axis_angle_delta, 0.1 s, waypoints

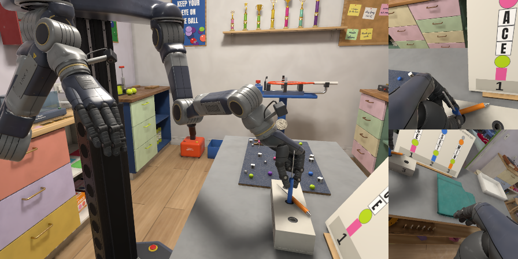R 355 -240 250, 0 0 -100, 100 0 0, 96, tips 15 -12 123, 21 106 124, 4 106 125, -13 107 122, -28 104 102. L 627 100 106, 25 -28 -93, -51 -85 12, 1, tips 15 -34 124, 16 -56 126, 6 -44 66, -10 -42 59, -21 -41 53. Base. Camera 823 -485 412, -64 72 -28, 75 66 -2

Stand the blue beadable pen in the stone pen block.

right position: 0.0 0.0 0.0; rotation: -0.64 -0.77 0.03 0.1
left position: 0.0 0.0 -0.2; rotation: -0.56 -0.83 0.02 0.5; gripper: 0.1; thumb: 0.1 -0.5 -0.2; index: 0.1 0.5 -0.2; middle: 0.0 0.0 0.0; ring: 0.1 0.1 0.1; little: 0.0 0.0 0.0
base: 0.0 0.0 -0.1
